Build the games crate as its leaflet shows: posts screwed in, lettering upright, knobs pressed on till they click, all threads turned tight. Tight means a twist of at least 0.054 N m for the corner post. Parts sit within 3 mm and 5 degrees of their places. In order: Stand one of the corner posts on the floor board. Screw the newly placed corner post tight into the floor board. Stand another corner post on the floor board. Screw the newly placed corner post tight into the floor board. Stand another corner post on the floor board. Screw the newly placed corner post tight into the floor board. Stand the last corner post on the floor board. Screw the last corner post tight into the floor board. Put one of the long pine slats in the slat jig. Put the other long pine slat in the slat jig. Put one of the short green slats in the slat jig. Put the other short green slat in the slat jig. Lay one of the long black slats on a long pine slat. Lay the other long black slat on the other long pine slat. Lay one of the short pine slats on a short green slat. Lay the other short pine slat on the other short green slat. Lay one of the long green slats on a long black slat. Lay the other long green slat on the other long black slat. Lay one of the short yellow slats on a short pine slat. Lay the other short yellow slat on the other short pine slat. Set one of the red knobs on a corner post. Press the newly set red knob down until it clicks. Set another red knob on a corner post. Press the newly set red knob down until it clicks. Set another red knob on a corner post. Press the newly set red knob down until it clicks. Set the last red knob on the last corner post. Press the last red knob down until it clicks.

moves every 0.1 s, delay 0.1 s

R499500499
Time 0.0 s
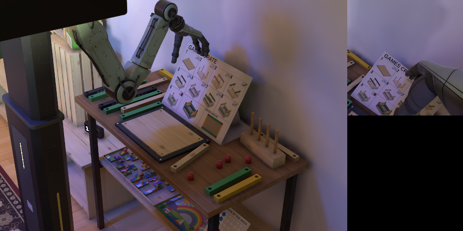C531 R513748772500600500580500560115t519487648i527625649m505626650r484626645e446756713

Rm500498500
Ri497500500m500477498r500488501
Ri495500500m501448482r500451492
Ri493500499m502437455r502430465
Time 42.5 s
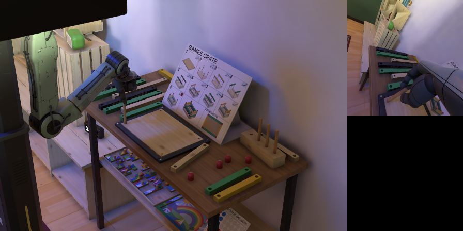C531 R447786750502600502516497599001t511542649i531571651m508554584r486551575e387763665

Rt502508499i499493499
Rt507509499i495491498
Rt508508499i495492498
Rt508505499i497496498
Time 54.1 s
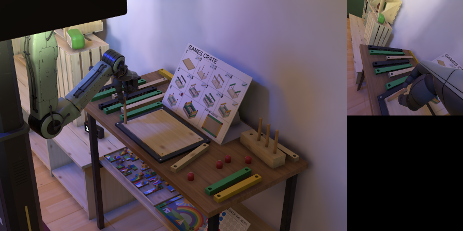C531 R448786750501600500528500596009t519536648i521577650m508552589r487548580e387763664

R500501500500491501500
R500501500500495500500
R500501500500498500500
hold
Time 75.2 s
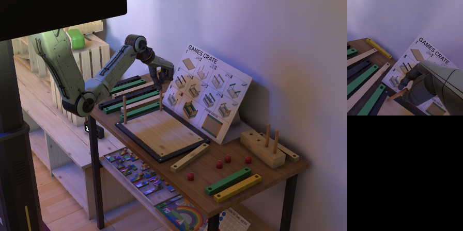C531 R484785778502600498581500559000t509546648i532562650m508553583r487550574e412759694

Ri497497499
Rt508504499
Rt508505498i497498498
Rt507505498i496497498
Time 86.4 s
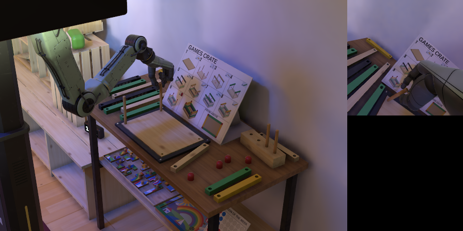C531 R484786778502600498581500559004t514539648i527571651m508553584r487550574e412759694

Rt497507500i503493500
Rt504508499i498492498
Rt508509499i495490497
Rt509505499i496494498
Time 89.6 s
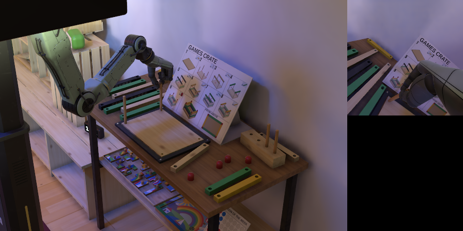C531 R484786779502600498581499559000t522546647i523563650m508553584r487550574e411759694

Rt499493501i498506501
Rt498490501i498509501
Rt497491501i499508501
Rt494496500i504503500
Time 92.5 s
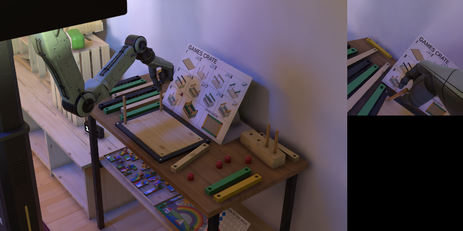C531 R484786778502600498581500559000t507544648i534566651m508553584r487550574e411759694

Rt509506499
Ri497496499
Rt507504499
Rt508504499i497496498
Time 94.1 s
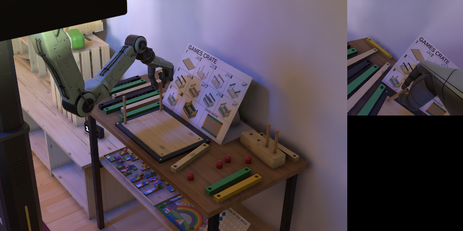C531 R484786778502600498581500559005t519538648i523571651m508553584r487550574e411759694

Rt493507500i507494500
Rt500507500i501493499
Rt506508499i496491498
Rt508509499i495491498
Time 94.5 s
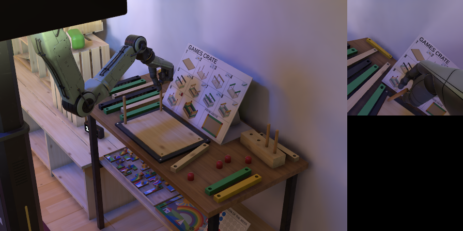C531 R484786778502600498581500559000t508545648i534565651m508553584r487550574e411759694

Rt507505499i496495499
Rt507505499i497497499
Rt508504499
Rt508505498i497497498
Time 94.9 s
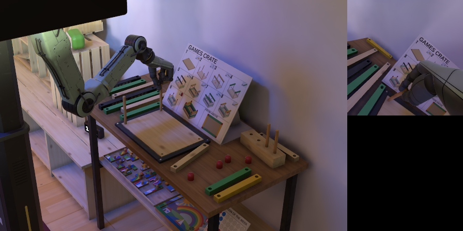C531 R484786778502600498581500559000t511545648i529561650m508553584r487550574e411759694

Rt508506498i497498498
Rt507507497i497498498
Rt506507497i497498498
hold
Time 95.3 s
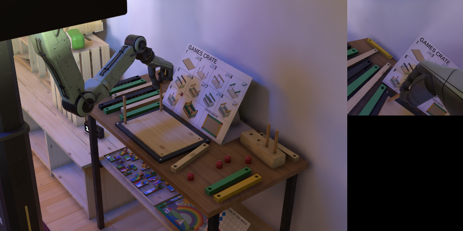C531 R484786778502600498581500559000t519544648i526560650m508553584r487550574e411759694

hold
Rt500495501i498510502
Rt500492501i498513502
Rt499493500i497513501
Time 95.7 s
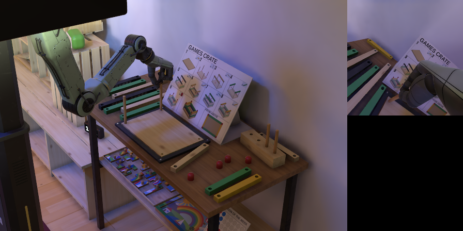C531 R484786779502600498581499559000t521544647i524560650m508553584r487550574e411759694

Rt495496500i501510501
Rt490501500i507502499
Rt488505500i511496500
Rt490507500i509494500
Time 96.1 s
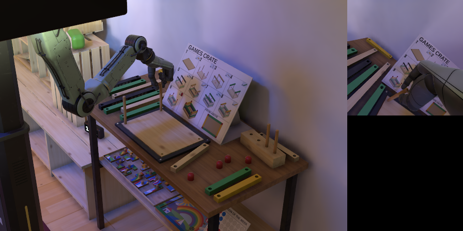C531 R484786778502600498581500559005t516538648i525571651m508553584r487550574e411759694

Rt497507500i504494500
Rt504508499i498492498
Rt508509499i495491498
Rt509505499
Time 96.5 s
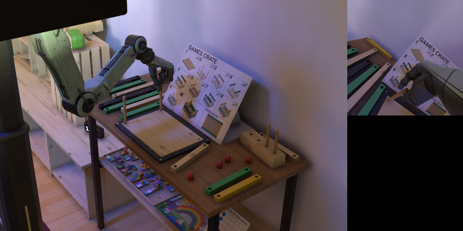C531 R484786778502600498581500559000t508546648i533563651m508553584r487550574e411759694

Ri497497499
hold
Rt507505498i497497498
Rt507505498i497497498
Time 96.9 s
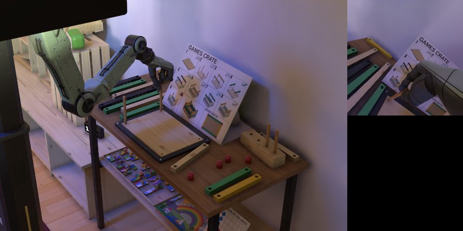C531 R484786778502600498581500559000t513545648i529562651m508553584r487550574e411759694

Rt506505498i496496498
Rt505505498i496496498
Rt504505498
Rt504505498
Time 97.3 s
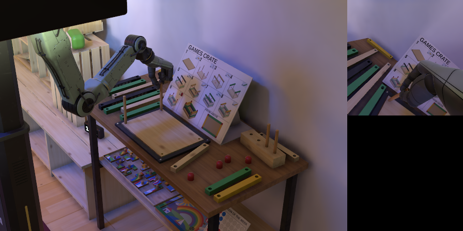C531 R484786778502600498581499559000t520546647i524563650m508553584r487550574e411759694

Rt500495500i498505501
Rt500492501i498508502
Rt499491501i498509501
Rt497494500i501505500
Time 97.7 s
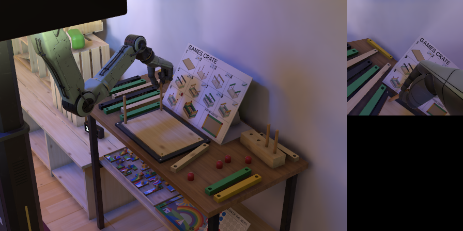C531 R484786778502600498581499559000t521543647i522567651m508553584r487550574e411759694

Rt492499500i506500500
Rt488504500i510497500
Rt489507500i510494500
Rt495507500i506494500
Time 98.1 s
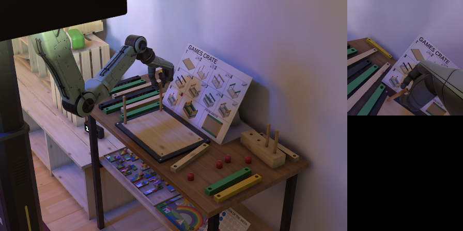C531 R484786778502600498581500559004t513539648i528570651m508553584r487550574e411759694

Rt502507500i500493499
Rt507508499i496491498
Rt508508499i495491498
Rt508505500i497496499
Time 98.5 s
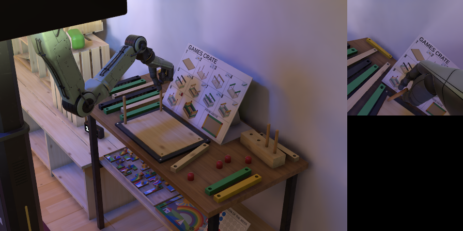C531 R484786778502600498581500559000t510546648i532562650m508553584r487550574e411759694

Rt507504499
Rt508505499i497497499
Rt508505498i497497498
Rt508506498i496497498
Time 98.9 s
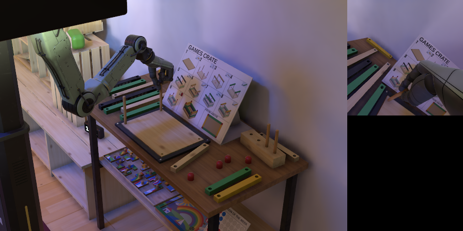C531 R484786778502600498581500559000t513545648i529561651m508553584r487550574e411759694

Ri496496498
Rt505506497i496496498
Rt504505497
hold
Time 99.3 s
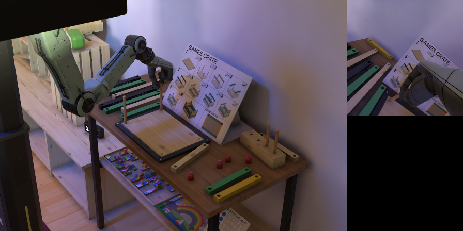C531 R484786779502600498581499559000t521547648i524563650m508553584r487550574e411759694

Rt500494501i499507501
Rt500491501i499510501
Rt498491501
Rt494496500i504503500
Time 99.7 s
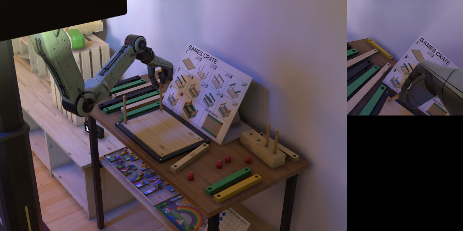C531 R484786778502600498581499559000t522542647i522568651m508553584r487550574e411759694

Rt489502500i509498500
R500502500t488506500i511495500
Rt492507500i508493500
Rt498507500i502493500
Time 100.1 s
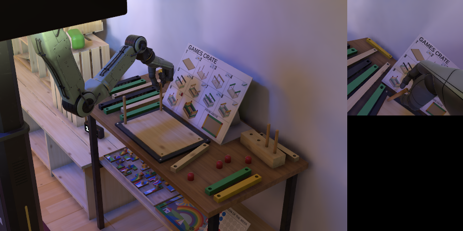C531 R484786778502600498581500559002t511540648i531569651m508553584r487550574e411759694

Rt505508500i497492499
Rt507509499i494491498
Rt508505499i496494498
R500501501i497496498
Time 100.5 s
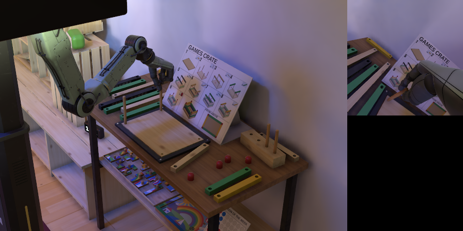C531 R484786777502600498581500559000t510547648i531562651m508553584r487550574e411759694

Rt508504499
Rt509505499i497498499
Rt510506498i497498499
Rt509507497i496498498
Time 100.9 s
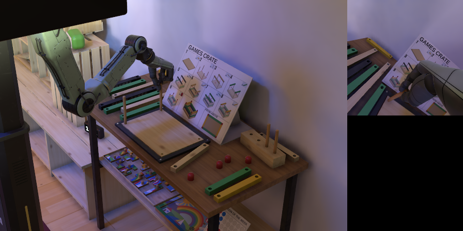C531 R484786778502600498581500559000t512544648i528560650m508553584r487550574e411759694

Rt507507497
Rt505507497i498498498
hold
Rt500496501i497509502
